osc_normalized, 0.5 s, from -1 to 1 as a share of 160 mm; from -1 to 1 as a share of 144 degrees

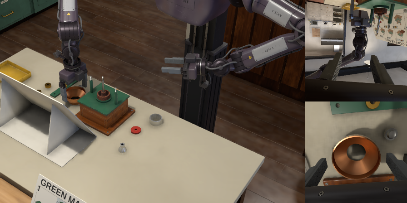R 485 -231 51, 0 0 -100, -99 -12 0, 110. L 283 81 229, 48 -87 -12, 88 48 0, 53. Base. Camera 1402 937 1200, -60 -49 -63, -65 76 3

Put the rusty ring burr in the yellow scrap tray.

[-0.037, 0.289, 0.603, -0.056, -0.021, 0.178, -0.27, 0.001, 0.000, 0.000, 0.000, 0.000, 0.000, 0.05, 0.000, 0.000, 0.000]
